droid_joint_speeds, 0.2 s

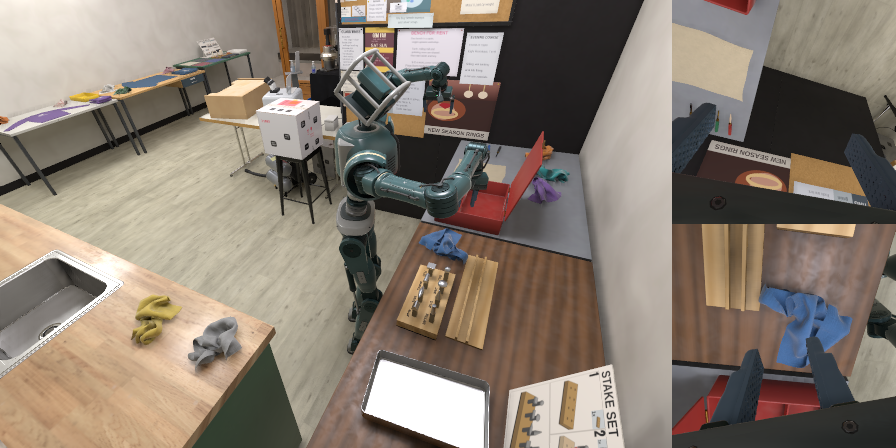R joints 104 46 -92 113 102 -94 -24, 411 -173 297, 0 0 -100, -100 0 0, 38. L joints 162 64 -130 115 104 -114 113, 347 389 460, 10 39 -92, -97 25 0, 110. Torso joints 504. Base. Camera 121 -1238 1005, -16 78 -61, 99 14 -7

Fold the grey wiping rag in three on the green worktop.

[0.00, 0.00, 0.00, 0.00, 0.00, 0.00, 0.00, 0.66, -0.05, -0.01, 0.03, 0.01, -0.01, 0.05, -0.15, 0.00, 0.000, 0.000, 0.000, 0.00]
